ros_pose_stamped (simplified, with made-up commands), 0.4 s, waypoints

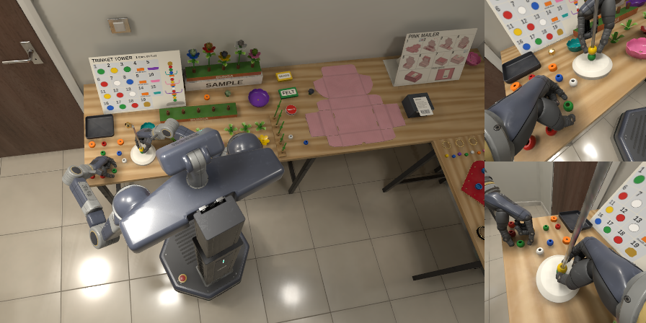R 488 83 62, -18 38 -91, 91 42 0, 10, tips 16 27 125, 16 61 126, 6 44 68, -10 41 61, -21 41 54. L 465 245 15, -24 -35 -91, -82 57 0, 23, tips 15 -20 125, 15 -71 126, 7 -44 74, -10 -40 66, -21 -39 59. Base. Camera -352 165 1685, 31 -27 -91, -50 -86 8
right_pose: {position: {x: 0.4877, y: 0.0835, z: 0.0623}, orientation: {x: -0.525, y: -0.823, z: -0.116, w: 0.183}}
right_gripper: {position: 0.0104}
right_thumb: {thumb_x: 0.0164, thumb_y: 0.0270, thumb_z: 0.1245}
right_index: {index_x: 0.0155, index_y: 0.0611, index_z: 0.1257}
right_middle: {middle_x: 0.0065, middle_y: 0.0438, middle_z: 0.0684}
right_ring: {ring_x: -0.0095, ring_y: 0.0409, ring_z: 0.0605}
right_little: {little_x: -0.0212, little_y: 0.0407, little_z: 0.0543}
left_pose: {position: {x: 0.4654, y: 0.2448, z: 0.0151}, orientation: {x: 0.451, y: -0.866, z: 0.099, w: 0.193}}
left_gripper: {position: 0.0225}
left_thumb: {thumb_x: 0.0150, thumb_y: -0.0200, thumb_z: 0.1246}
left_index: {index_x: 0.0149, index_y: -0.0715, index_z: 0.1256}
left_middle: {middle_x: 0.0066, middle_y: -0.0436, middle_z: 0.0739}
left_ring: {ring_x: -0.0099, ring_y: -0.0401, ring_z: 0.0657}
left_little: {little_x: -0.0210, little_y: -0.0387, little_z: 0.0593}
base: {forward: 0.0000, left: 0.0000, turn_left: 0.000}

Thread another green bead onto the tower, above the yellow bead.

right_pose: {position: {x: 0.4880, y: 0.0836, z: 0.0624}, orientation: {x: -0.525, y: -0.823, z: -0.116, w: 0.183}}
right_gripper: {position: 0.0164}
right_thumb: {thumb_x: 0.0162, thumb_y: 0.0225, thumb_z: 0.1247}
right_index: {index_x: 0.0156, index_y: 0.0657, index_z: 0.1259}
right_middle: {middle_x: 0.0064, middle_y: 0.0438, middle_z: 0.0685}
right_ring: {ring_x: -0.0096, ring_y: 0.0411, ring_z: 0.0604}
right_little: {little_x: -0.0209, little_y: 0.0407, little_z: 0.0542}
left_pose: {position: {x: 0.4651, y: 0.2445, z: 0.0131}, orientation: {x: 0.451, y: -0.866, z: 0.098, w: 0.194}}
left_gripper: {position: 0.0010}
left_thumb: {thumb_x: 0.0152, thumb_y: -0.0265, thumb_z: 0.1247}
left_index: {index_x: 0.0152, index_y: -0.0643, index_z: 0.1253}
left_middle: {middle_x: 0.0066, middle_y: -0.0436, middle_z: 0.0740}
left_ring: {ring_x: -0.0099, ring_y: -0.0400, ring_z: 0.0657}
left_little: {little_x: -0.0207, little_y: -0.0388, little_z: 0.0593}
base: {forward: 0.0000, left: -0.0001, turn_left: 0.000}
